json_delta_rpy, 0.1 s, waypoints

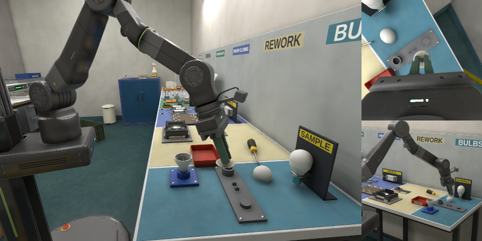R 557 -467 927, 27 -24 -93, -67 -74 0, 11. Camera 309 -865 1169, 29 91 -29, 95 -31 -2

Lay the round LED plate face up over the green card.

{"arm": {"position": {"x": -41.5, "y": 64.5, "z": 1.9}, "rotation": {"roll": 0.0, "pitch": 0.1, "yaw": -0.4}, "grip": 0.07}}
